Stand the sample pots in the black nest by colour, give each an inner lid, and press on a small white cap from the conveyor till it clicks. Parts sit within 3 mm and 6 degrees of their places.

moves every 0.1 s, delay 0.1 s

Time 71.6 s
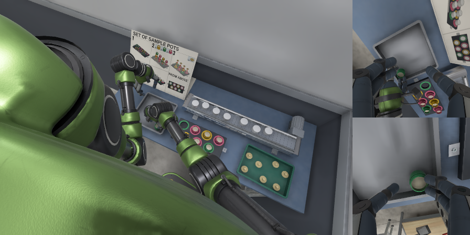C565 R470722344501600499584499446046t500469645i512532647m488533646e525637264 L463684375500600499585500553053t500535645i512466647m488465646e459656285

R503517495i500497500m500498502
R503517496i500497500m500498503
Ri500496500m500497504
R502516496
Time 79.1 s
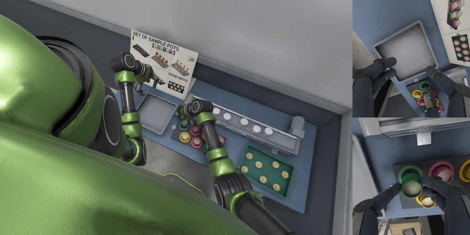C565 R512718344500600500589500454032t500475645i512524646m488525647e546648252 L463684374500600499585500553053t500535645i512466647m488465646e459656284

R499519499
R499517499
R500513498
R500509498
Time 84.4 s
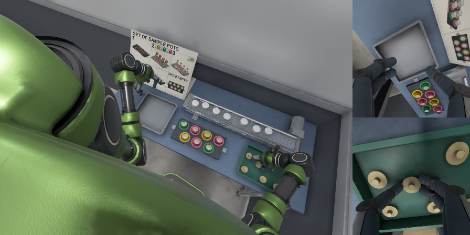C565 R610729288500600500584500446028t500477646i512521647m488521647e562656222 L463684375500600499585500553053t500535645i512466647m488465646e459656285

R500499499t500511496i500492498m500491497
R500500499t500504499i500496499m500496499
R500500499t500504500i500497500m500497500
Rt500505499i500496499
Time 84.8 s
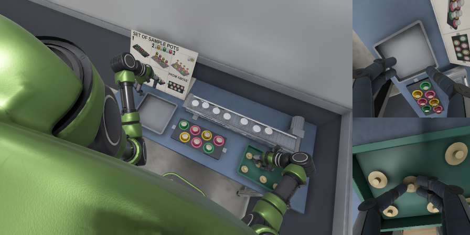C565 R610728288500600500584500446015t500484643i512516645m488516645e562656222 L463684375500600499585500553053t500535645i512466647m488465646e459656285

R499499499m500496499
R499495499t500506498i500495499m500495499
R499489499t500507497i500494498m500495498
R500481499
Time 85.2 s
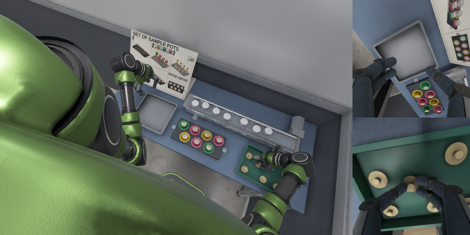C565 R610728288500600500584500446015t500484644i512516645m488516645e562656222 L463684375500600499585500553053t500535645i512466647m488465646e459656285

R498475500t500508497m500494498
R489476505
R477480512
R461486521
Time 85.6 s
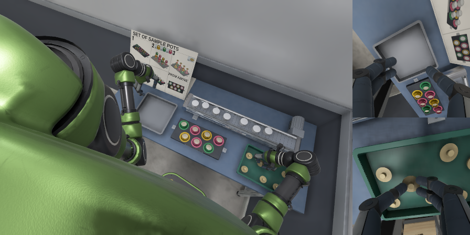C565 R609721289500600500584500446015t500484644i512516645m488516645e561656221 L463683375500600499585500553053t500535645i512466647m488465646e459656285

R449489528
R442491532500501500500
R439492533
R439493534
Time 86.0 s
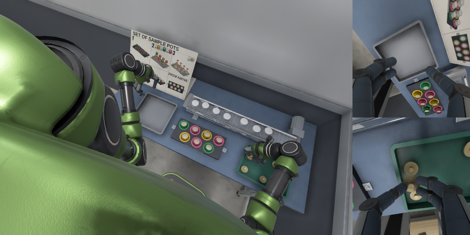C565 R594716297500600500584499446015t500484644i512516645m488516645e557657219 L463684375500600499585500553053t500535645i512466647m488465646e459656285

R438494534
R439495534
R439495534
R439496534
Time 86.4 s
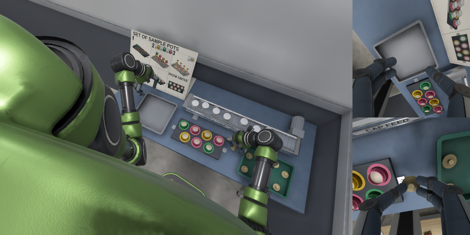C565 R573714309501600499584499446015t500484644i512516645m488516645e556657219 L463684375500600499585500553053t500535645i512466647m488465646e459656285

R438496534
R438496534
R438497534
R438497535
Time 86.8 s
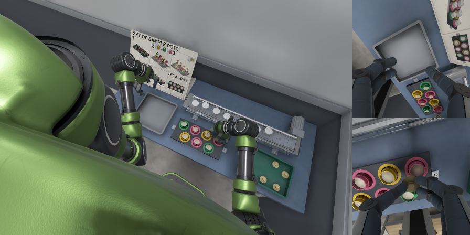C565 R552713321501600499584499446015t500484644i512516645m488516645e555656226 L463684375500600499585500553053t500535645i512466647m488465646e459656285

R439498534
R439499534
R440500533
R445502531
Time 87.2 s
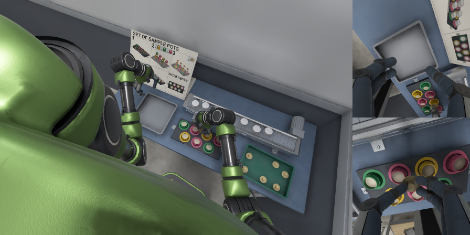C565 R531713333501600499584499446015t500484644i512516645m488516646e552654237 L463684375500600499585500553053t500535645i512466647m488465646e459656284

R453504526
R466506518
R479507510
hold
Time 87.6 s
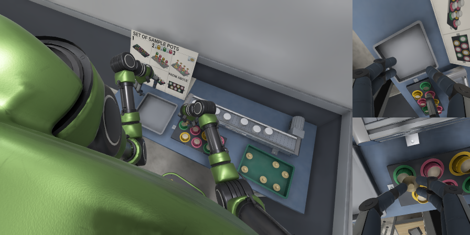C565 R514714342501600499584499446015t500484644i512516645m488516646e546650249 L463684374500600499585500553053t500535645i512466647m488465646e459656284

R497502500
R500500499
hold
hold
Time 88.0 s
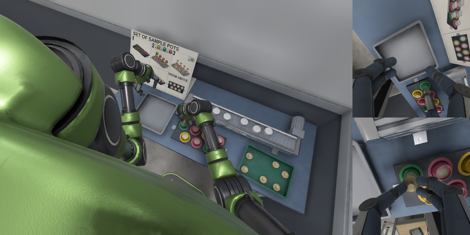C565 R511716344500600500584500446015t500484644i512516645m488516646e545649250 L463684374500600499585500553053t500535645i512466647m488465646e459656284

R500504499
R500508498
R500510498
R500509498
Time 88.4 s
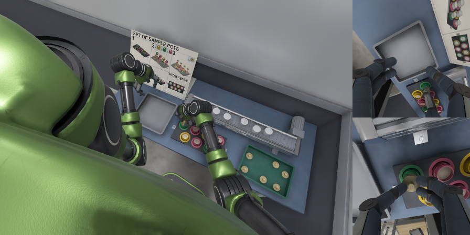C565 R511718344500600500584500446015t500484644i512516645m488516646e545649250 L463684374500600499585500553053t500535645i512466647m488465646e459656284

R501508498
R501506498
hold
R500501499
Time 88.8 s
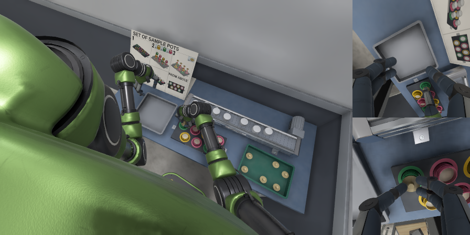C565 R511720344500600500584500446015t500484644i512516645m488516646e545649251 L463684374500600499585500553053t500535645i512466647m488465646e459656284

hold
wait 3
R501498498t500502499i500499499m500499499
Rt500490501i500509501m500510501
R501496498t500483502i500516501m500517501
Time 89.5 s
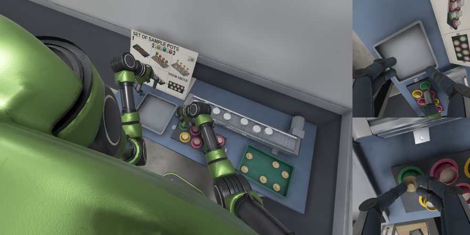C565 R511721344500600500584500446015t500484644i512516645m488516645e545649251 L463684374500600499585500553053t500535645i512466647m488465646e459656284

R500490499t500481502i500516502m500517501
R502484498t500488501
R515482492t500495500m500505500
R532485484
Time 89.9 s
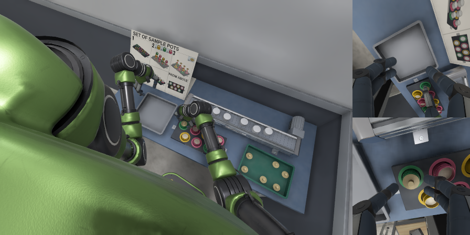C565 R511718344500600500584500446047t500467645i512531647m488531646e545649250 L463684374500600499585500553053t500535645i512466647m488465646e459656284

R548490476
R558494472500501500500
R563497470
R564499469
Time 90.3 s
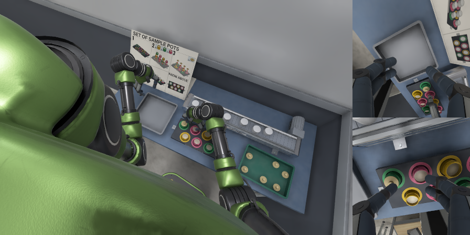C565 R525714337500600500584500445050t500466645i512533647m488533646e550652241 L463684374500600499585500553053t500535645i512466647m488465646e459656284

R564500469499501500500
R563500469
R564500470499502500500
R564501469
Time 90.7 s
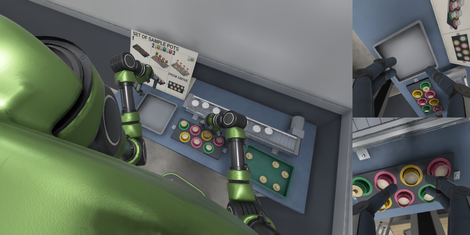C565 R547714328499600500583501444050t500466645i512533647m488533646e555655231 L463684375500600499585500553053t500535645i512466647m488465646e459656285

R564501469500502499500
R564502469
R564502469
R564502469500501499500
